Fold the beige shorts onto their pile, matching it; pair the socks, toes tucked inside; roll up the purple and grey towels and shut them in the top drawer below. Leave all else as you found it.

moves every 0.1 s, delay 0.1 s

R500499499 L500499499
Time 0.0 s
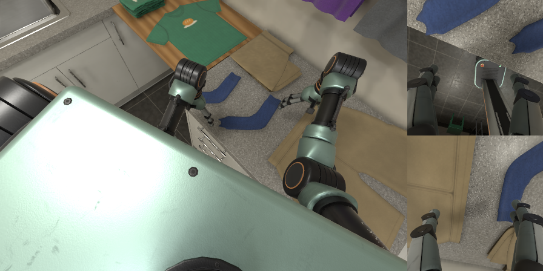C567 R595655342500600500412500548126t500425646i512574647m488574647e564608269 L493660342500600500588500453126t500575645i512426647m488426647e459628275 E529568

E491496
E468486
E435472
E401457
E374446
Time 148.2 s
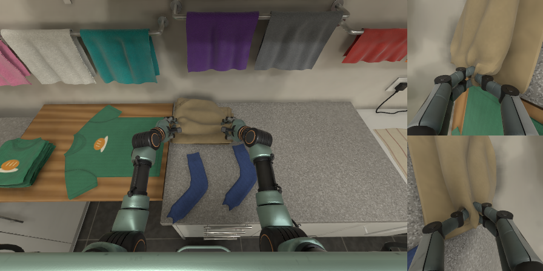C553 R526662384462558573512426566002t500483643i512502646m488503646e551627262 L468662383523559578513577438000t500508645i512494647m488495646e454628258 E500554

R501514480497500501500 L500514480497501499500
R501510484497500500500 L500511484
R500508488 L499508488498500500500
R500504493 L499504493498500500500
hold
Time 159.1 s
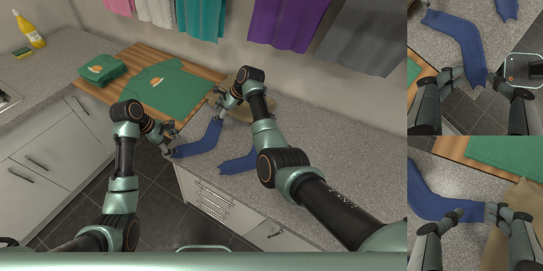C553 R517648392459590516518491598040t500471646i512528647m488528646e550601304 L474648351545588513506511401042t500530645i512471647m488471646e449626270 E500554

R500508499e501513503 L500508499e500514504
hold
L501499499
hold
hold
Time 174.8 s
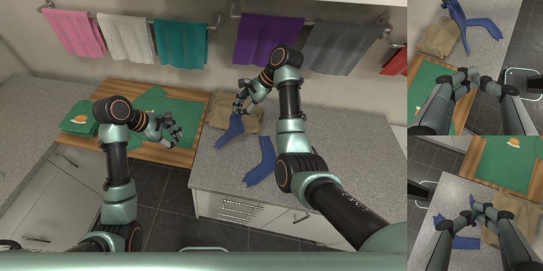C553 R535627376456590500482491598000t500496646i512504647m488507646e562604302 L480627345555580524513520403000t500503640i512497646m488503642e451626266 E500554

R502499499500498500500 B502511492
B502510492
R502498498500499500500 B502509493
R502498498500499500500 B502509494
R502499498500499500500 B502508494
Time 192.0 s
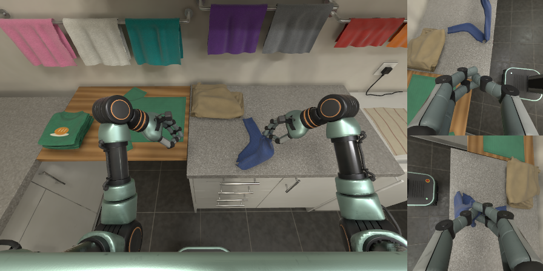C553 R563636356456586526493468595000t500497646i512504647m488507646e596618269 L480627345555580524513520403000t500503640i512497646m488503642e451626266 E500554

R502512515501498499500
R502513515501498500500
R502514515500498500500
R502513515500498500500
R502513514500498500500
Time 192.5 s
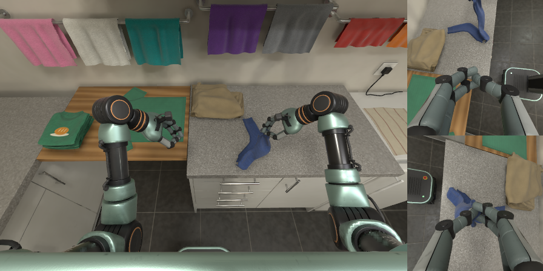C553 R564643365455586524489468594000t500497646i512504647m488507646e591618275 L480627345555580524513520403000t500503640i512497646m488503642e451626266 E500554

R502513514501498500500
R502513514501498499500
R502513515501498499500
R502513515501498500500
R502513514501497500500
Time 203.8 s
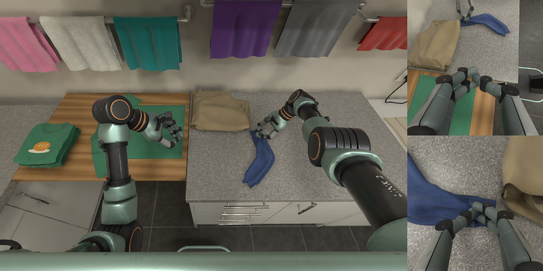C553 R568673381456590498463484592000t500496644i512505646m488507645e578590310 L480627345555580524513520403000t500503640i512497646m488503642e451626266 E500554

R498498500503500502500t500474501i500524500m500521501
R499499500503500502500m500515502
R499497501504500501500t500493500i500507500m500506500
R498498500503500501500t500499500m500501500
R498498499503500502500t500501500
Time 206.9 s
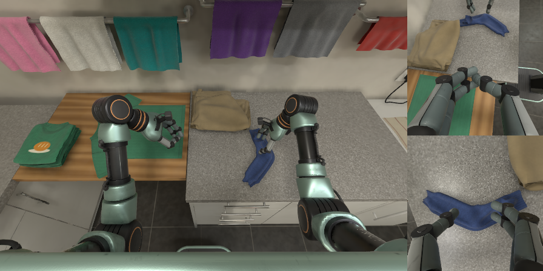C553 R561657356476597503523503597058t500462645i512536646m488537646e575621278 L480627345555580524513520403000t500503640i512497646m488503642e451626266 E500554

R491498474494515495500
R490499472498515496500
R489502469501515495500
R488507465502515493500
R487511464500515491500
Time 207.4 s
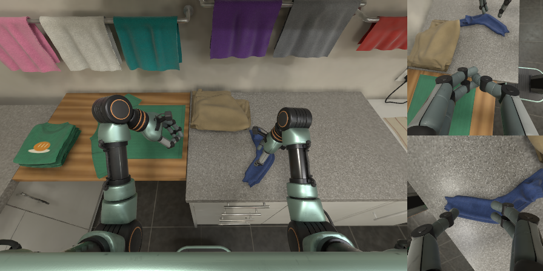C553 R556658341486599506549502587058t500462645i512536646m488537646e566627263 L480627345555580524513520403000t500503640i512497646m488503642e451626266 E500554

R486517465496515489500
R488518471495513491500
R491517479496510496500
R495512487498506500500
R498506493
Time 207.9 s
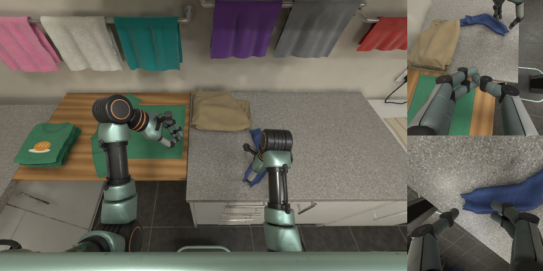C553 R552667328498600502567500575058t500462645i512536646m488537646e551629250 L480627346556580524513520403000t500503640i512497646m488503642e452626267 E500554

R500501497500501501500
hold
hold
R499504500501499500500
R499509500502499500500
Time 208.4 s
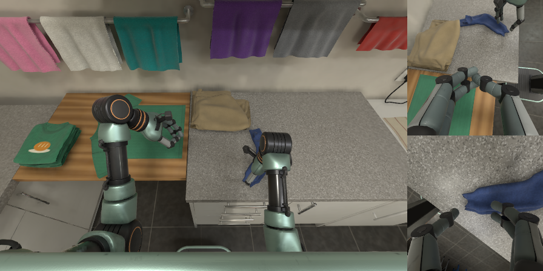C553 R551668328497600502567500574058t500462645i512536646m488537646e551629250 L480627346555580524513520403000t500503640i512497646m488503642e451626267 E500554

R499515500502499501500
R499517500503499501500
R500515500
R500510500502500501500
R499505500
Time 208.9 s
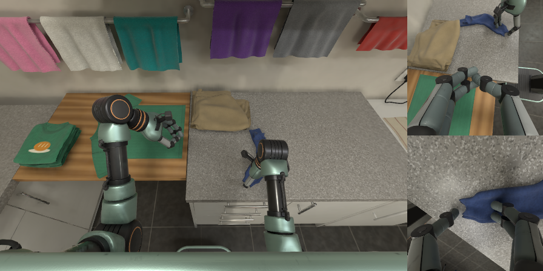C553 R551675329496600506566498575058t500462645i512536646m488537646e552630247 L480627346555580524513520403000t500503640i512497646m488503642e451626267 E500554

R499502499
hold
Ri500501501m500500501
Rt500504500i500496501m500496501
R500501500t500505500i500495500m500496501
R501501501t500505500i500495500m500495501
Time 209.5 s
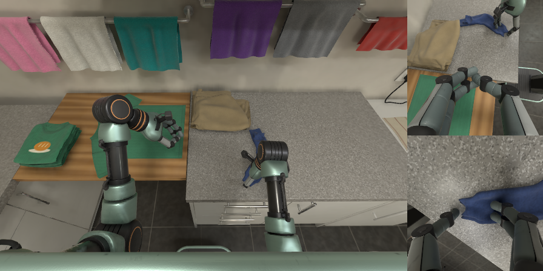C553 R551675329496600507566497575053t500464646i512534647m488535646e552630247 L480627346555580524513520403000t500503640i512497646m488503642e451626267 E500554

R501502501t500505500i500495500
R501502501t500505500i500495500m500495500
R501502500t500505500i500495500m500495500
R501502500t500505500i500495500
R502502501t500505500i500495500m500496501
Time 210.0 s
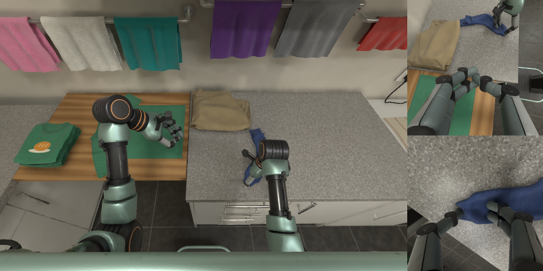C553 R552675330496600507566497575040t500472646i512528647m488529646e554630248 L480627346555580524513520403000t500503640i512497646m488503642e451626267 E500554

R502501501t500505500i500495500m500496501
R502501500t500505500i500495500m500496501
R501502500t500505500i500495500m500496501
R501502501t500505500i500495500m500496501
R501502501t500505500i500495500m500496501
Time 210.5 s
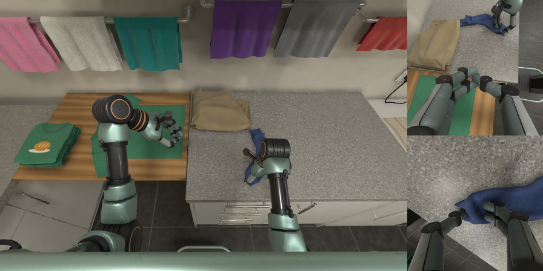C553 R553675332496600507566498575025t500479646i512521647m488523646e555630249 L480627346555580524513520403000t500503640i512497646m488503642e451626267 E500554

R501502500t500505500i500495500m500496501
R502502500t500505500i500495500m500496500
R502502501t500505500i500495500m500496500
R502502501t500505500i500495500m500496501
Rt500505500i500495500m500497501
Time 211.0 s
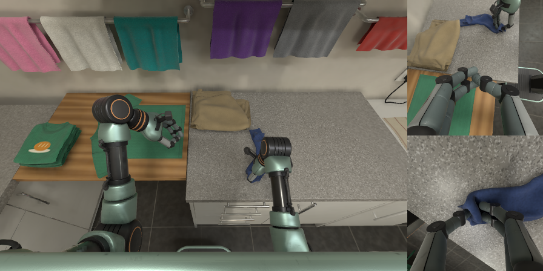C553 R554675333496600507566498575011t500487646i512514647m488516646e557630250 L480627346555580524513520403000t500503640i512497646m488503642e451626267 E500554

R501502500t500505500i500495500m500497501
R502502500t500505500i500495500m500496501
R502502501t500506500i500495500
Rt500506500i500495500m500496501
R501502500t500506500i500495500m500496501
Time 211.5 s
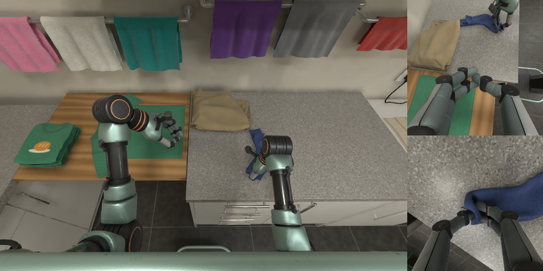C553 R555675334496600506566498575000t500493647i512508647m488511646e558630252 L480627346555580524513520403000t500503640i512497646m488503642e451626267 E500554

R501502500t500502499i500494500m500496501
Ri500493499m500495500
Rt500506497i500497498m500498499
Rt500518492i500489495m500491496
R500502498t500529484i500481489m500483491
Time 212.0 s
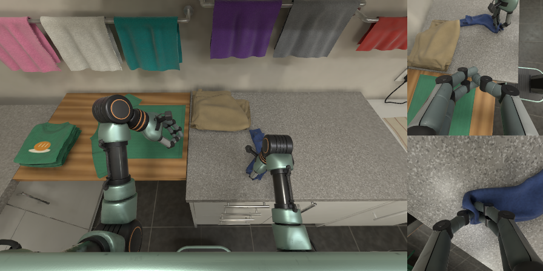C553 R555675334496600506566498575000t500492647i512506647m488508646e558630252 L480627346555580524513520403000t500503640i512497646m488503642e451626267 E500554

R501500499498499501500t500534477i500475485m500477487
R502497500497498502500
R503493502496497503500
R504490503495497503500
R504488504494496504500
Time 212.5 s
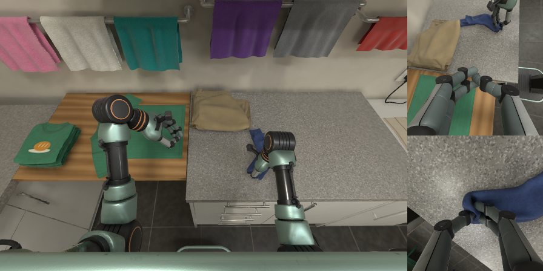C553 R556672335492600499563506578000t500494646i512506647m488508646e562629256 L480627346555580524513520403000t500503640i512497646m488503642e451626267 E500554

R503488503494496504500
R502489502496497503500
R502493501497499502500
R501496500
hold
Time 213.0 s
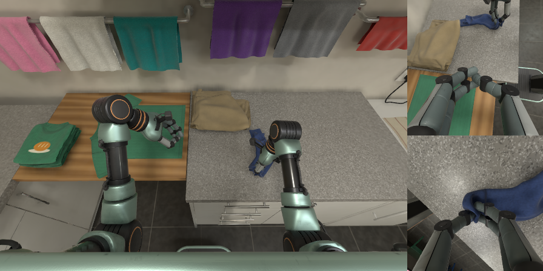C553 R557669336488599493560513579000t500494646i512506647m488507646e566628262 L480627345555580524513520403000t500503640i512497646m488503642e451626266 E500554

hold
R502497501500498500500
R504496504500497500500
R507494507500495500500
R509494510501494500500
R510494511501493501500
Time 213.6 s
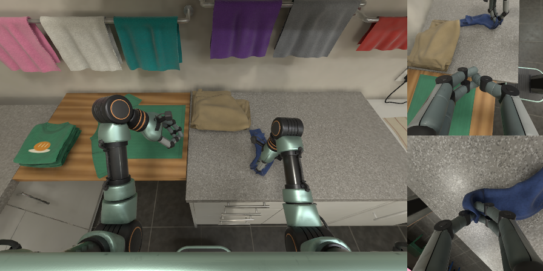C553 R560667339488599492555513582000t500494646i512506647m488507646e568627266 L480627345555580524513520403000t500503640i512497646m488503642e451626267 E500554

R509496511500493501500
R508498513498492502500
R507501514496492503500
R506503514495492503500
R506505513494492504500
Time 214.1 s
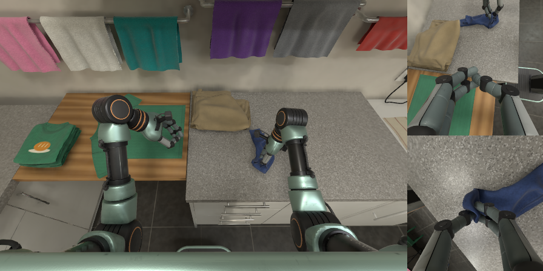C553 R564667346486598487543518588000t500494646i512506647m488507646e572622276 L480627345555580524513520403000t500503640i512497646m488503642e451626267 E500554

R504505512493493504500
R503505510492494504500m500478488
R502504507491496505500
R502503506490497505500
R502502505490498505500
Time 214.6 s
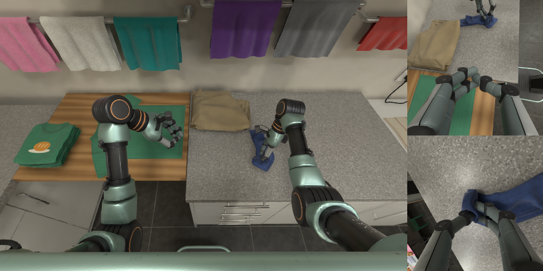C553 R566670351480593471532534588000t500494646i512506647m488507646e573614290 L480627345555580524513520403000t500503640i512497646m488503642e451626266 E500554

R501502504490498504500
R501502502492498503500
R500500500494499502500
R500499499
hold
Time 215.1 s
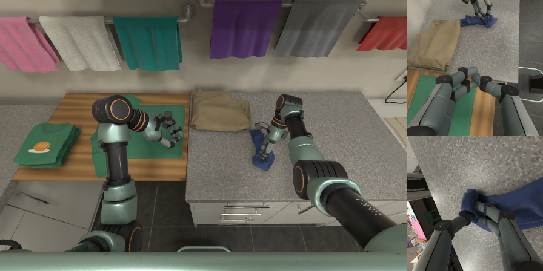C553 R566671352475586456527550583000t500494646i512506647m488507645e573605300 L480627345555580524513520403000t500503640i512497646m488503642e451626266 E500554

hold
hold
hold
R500499500501499500500t500529481i500479488m500481490
R500498500t500511491i500494494m500494496
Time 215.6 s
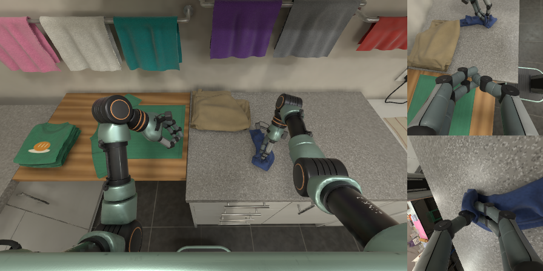C553 R566671353476587456526549583000t500494646i512506647m488507646e573605300 L480627345555580524513520403000t500503640i512497646m488503642e451626266 E500554

R500498501502499500500t500490498i500511499m500510500
R500498501t500482500i500517500m500515501
R500498500502500499500t500480501i500518502m500517502
R500497501502500499500t500488501i500511501m500510501
R500498501502499499500t500496500i500504500m500503500
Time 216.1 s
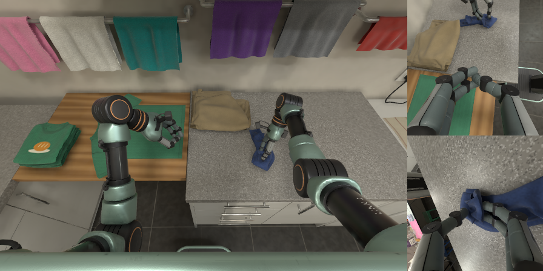C553 R567670354477588459526546585031t500475645i512523647m488523646e573606299 L480627345555580524513520403000t500503640i512497646m488503642e451626266 E500554

R500498501502499499500
R500499501503499499500t500501500i500499500
R500499502505499498500
R501499505508499497500
R502499508510498495500
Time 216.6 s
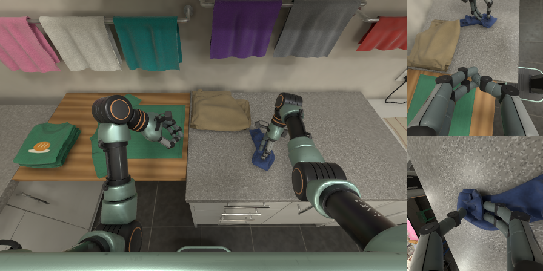C553 R567670357481593467526537589030t500476645i512523646m488523646e572608297 L480627345555580524513520403000t500503640i512497646m488503642e451626266 E500554

R502499509510498495500
R501499511510497495500
R502500512510496495500
R503500514510496496500
R503499515510496496500
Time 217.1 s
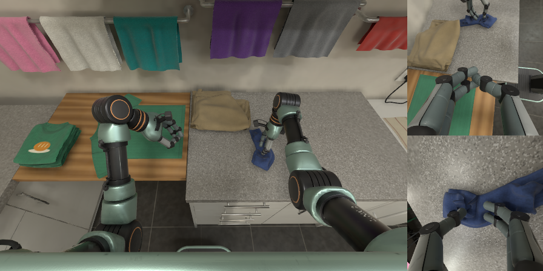C553 R569671364490598484522518596030t500476645i512523646m488523646e570611294 L480627345555580524513520403000t500503640i512497646m488503642e451626266 E500554

R502499515510496496500
R501498514509494496500
R500496513508493498500
R500492512507492499500
R501488512507492500500
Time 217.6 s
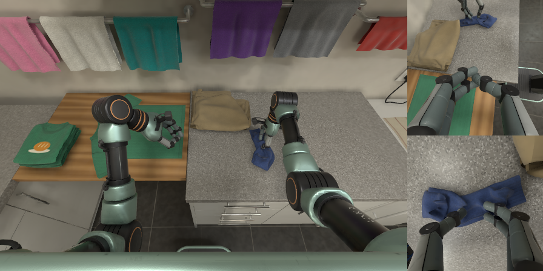C553 R569670371496600496513504599030t500476645i512523646m488523646e569612293 L480627345555580524513520403000t500503640i512497646m488503642e451626266 E500554

R500486510506492500500
R500486509506491500500
R499485507506490500500
R499485505506490500500
R498484504506491500500
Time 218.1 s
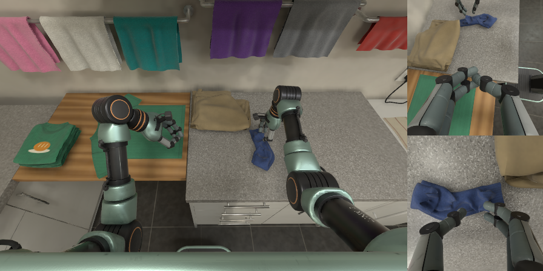C553 R569662376495600506496493600030t500476645i512523646m488523646e569612293 L480627345555580524513520403000t500503640i512497646m488503642e451626266 E500554

R497484503506491499500
R497486502505493499500
R497490501503495500500
R499495500
R500497499
